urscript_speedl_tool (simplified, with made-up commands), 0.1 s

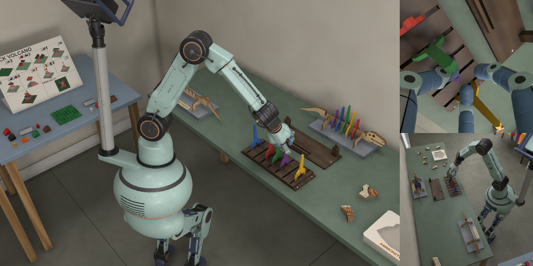R 295 1174 1318, 41 88 24, 86 -28 -43, 22, tips 0 -19 146, 16 10 147, -16 9 146. Base. Camera 1282, -3 64 77, 100 5 0

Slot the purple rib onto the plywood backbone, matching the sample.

speedl(in_tool([-0.025, -0.016, 0.058, 0.00, 0.00, 0.00]), a=5)
rq_move(216)
set_thumb([0.000, 0.000, 0.000])
set_index([0.000, 0.000, 0.000])
set_middle([0.000, 0.000, 0.000])
set_base([0.000, 0.000, 0.00])
